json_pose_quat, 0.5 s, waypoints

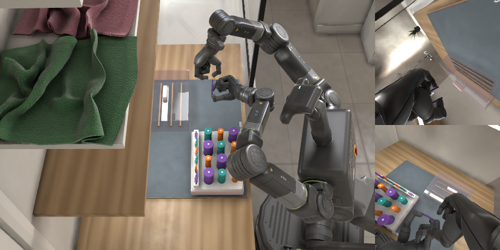R 551 -140 1073, -38 18 -91, 90 30 -31, 5, tips 17 32 106, 18 61 108, 6 43 74, -10 40 66, -22 39 59. L 548 -117 1018, 96 26 -12, -22 94 27, 18, tips 17 -24 107, 17 -68 108, 6 -45 63, -10 -43 56, -22 -42 51. Base. Camera 345 879 2328, 16 -53 -83, -97 -24 -3
{"right": {"position": [0.551, -0.140, 1.073], "rotation": [0.210, -0.592, -0.777, 0.042], "gripper": 0.005, "thumb": [0.017, 0.032, 0.106], "index": [0.018, 0.061, 0.108], "middle": [0.006, 0.043, 0.074], "ring": [-0.010, 0.040, 0.066], "little": [-0.022, 0.039, 0.059]}, "left": {"position": [0.548, -0.117, 1.018], "rotation": [0.639, 0.006, 0.748, 0.177], "gripper": 0.018, "thumb": [0.017, -0.024, 0.107], "index": [0.017, -0.068, 0.108], "middle": [0.006, -0.045, 0.063], "ring": [-0.010, -0.043, 0.056], "little": [-0.022, -0.042, 0.051]}, "base": [0.000, 0.000, 0.000]}

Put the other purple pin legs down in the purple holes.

{"right": {"position": [0.540, -0.135, 1.053], "rotation": [0.205, -0.597, -0.775, 0.036], "thumb": [0.018, 0.033, 0.107], "index": [0.018, 0.060, 0.108], "little": [-0.022, 0.039, 0.058]}, "left": {"gripper": 0.003, "thumb": [0.015, -0.029, 0.105], "index": [0.018, -0.060, 0.105], "little": [-0.021, -0.042, 0.051]}}
